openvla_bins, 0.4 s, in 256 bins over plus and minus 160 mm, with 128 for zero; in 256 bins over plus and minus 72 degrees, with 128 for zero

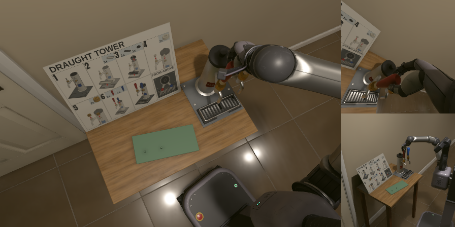R 171 -132 611, -7 30 95, 2 -95 31, 24, tips 10 21 104, 20 56 105, 6 58 105, -9 36 47. Base. Camera 1668, 7 -31 -95

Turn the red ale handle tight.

129 128 127 128 128 128 74 121 104 137 129 138 131 129 143 134 128 128 128 128 128 128
